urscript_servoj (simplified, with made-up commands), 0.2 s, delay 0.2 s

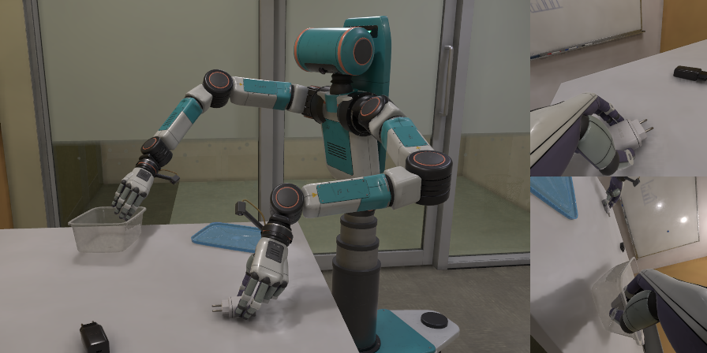R joints 113 13 -139 67 -133 -11 -147, 749 10 52, 55 9 -83, 18 96 22, 0, tips 16 43 122, 20 56 121, 5 53 123, -12 50 119, -28 52 107. L joints 51 73 -49 93 35 -64 110, 601 534 21, 42 -12 -90, -28 -96 0, 43, tips 16 -16 122, 23 -75 123, 6 -74 123, -8 -28 65, -16 -31 57. Torso joints 250. Camera 904 1392 516, -36 -90 -25, -93 38 0
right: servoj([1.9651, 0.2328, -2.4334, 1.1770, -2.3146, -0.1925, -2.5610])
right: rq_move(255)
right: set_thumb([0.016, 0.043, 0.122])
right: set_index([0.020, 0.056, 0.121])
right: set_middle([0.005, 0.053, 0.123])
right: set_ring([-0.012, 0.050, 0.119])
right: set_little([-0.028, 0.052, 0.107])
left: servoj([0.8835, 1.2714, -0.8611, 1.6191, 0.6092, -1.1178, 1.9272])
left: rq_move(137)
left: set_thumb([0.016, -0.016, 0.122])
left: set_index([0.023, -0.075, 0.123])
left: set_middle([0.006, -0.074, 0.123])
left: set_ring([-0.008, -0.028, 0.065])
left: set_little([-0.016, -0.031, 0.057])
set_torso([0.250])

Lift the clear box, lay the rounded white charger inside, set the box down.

right: servoj([1.9701, 0.2331, -2.4349, 1.1786, -2.3139, -0.1942, -2.5583])
right: set_thumb([0.018, 0.068, 0.109])
right: set_index([0.020, 0.044, 0.118])
right: set_middle([0.005, 0.043, 0.118])
right: set_ring([-0.012, 0.048, 0.118])
right: set_little([-0.028, 0.053, 0.107])
left: servoj([0.9001, 1.2827, -0.8468, 1.6347, 0.6318, -1.1435, 1.9066])
left: rq_move(176)
left: set_thumb([0.016, -0.043, 0.115])
left: set_index([0.022, -0.064, 0.121])
left: set_middle([0.005, -0.055, 0.117])
left: set_ring([-0.008, -0.028, 0.063])
